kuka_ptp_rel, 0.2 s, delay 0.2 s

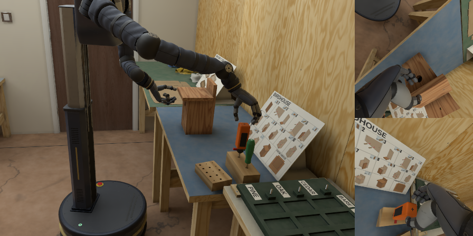R joints 65 38 -81 57 47 -45 46, 713 -351 244, 1 -5 -100, 98 -20 2, 50, tips 13 14 124, 21 78 126, 4 79 125, -13 80 122, -28 92 108. L joints 5 6 -69 99 -46 -88 -97, 397 15 208, 97 25 -1, 1 0 100, 34, tips 15 -22 124, 24 -71 125, 6 -71 125, -10 -40 66, -22 -40 59. Torso joints 937. Base. Camera 468 -1525 723, -3 92 -39, 100 5 6

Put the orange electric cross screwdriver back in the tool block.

R: PTP_REL {A1 -0.01, A2 0.09, A3 0.01, A4 0.17, A5 -0.06, A6 -0.04, A7 0.09}
R: GRIP(48.7)
R: SET_index({index_x 0.0, index_y 1.0, index_z 0.0})
R: SET_little({little_x -0.3, little_y -4.6, little_z 0.2})
L: PTP_REL {A1 -0.03, A2 0.01, A3 -0.03, A4 0.03, A5 -0.05, A6 -0.03, A7 0.01}
